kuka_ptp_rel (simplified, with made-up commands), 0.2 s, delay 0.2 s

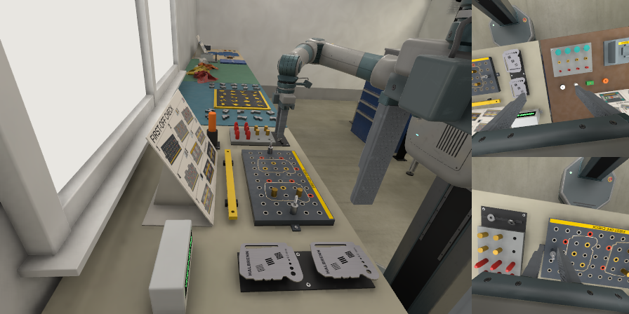R joints 103 63 -103 125 -86 85 -118, 484 -325 91, 0 0 -100, 0 100 0, 35. L joints 123 58 -101 92 108 -107 35, 570 430 313, 0 0 -100, 0 100 0, 128. Torso joints 688. Base. Camera 746 581 485, -9 -87 -49, -100 7 6

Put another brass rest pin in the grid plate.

R: PTP_REL {A1 0.25, A2 4.35, A3 -0.42, A4 -3.56, A5 -0.59, A6 0.80, A7 -7.78}
L: PTP_REL {A1 -0.11, A2 0.07, A3 -0.03, A4 0.13, A5 -0.06, A6 0.14, A7 0.03}
SET_torso({t1 1.4})
